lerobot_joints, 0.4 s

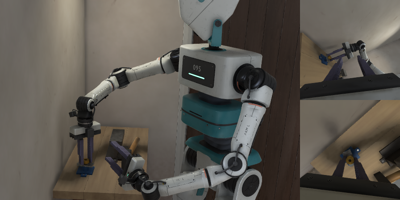R joints 60 43 -75 81 -110 81 117, 507 -278 793, 0 0 -100, -99 -16 0, 33. L joints 28 15 -46 60 -36 61 -38, 482 -73 909, 9 -98 20, -22 18 96, 60. Torso joints 394. Base. Camera 1114 1181 1533, -52 -81 -28, -85 53 4
{"right_j1.pos": 60.4, "right_j2.pos": 43.3, "right_j3.pos": -75.1, "right_j4.pos": 81.2, "right_j5.pos": -109.9, "right_j6.pos": 81.2, "right_j7.pos": 117.4, "right_grip.pos": 26, "left_j1.pos": 28.3, "left_j2.pos": 15.0, "left_j3.pos": -45.5, "left_j4.pos": 60.0, "left_j5.pos": -35.5, "left_j6.pos": 61.5, "left_j7.pos": -37.6, "left_grip.pos": 47, "t1.pos": 394.1, "forward.pos": 0.0, "left.pos": 0.0, "turn_left.pos": 0.0}

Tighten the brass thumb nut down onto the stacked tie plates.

{"right_j1.pos": 57.5, "right_j2.pos": 42.8, "right_j3.pos": -70.3, "right_j4.pos": 81.0, "right_j5.pos": -112.2, "right_j6.pos": 83.0, "right_j7.pos": 160.5, "right_grip.pos": 37, "left_j1.pos": 28.3, "left_j2.pos": 14.9, "left_j3.pos": -45.5, "left_j4.pos": 60.0, "left_j5.pos": -35.5, "left_j6.pos": 61.5, "left_j7.pos": -37.5, "left_grip.pos": 47, "t1.pos": 394.1, "forward.pos": -0.1, "left.pos": 0.0, "turn_left.pos": 0.0}
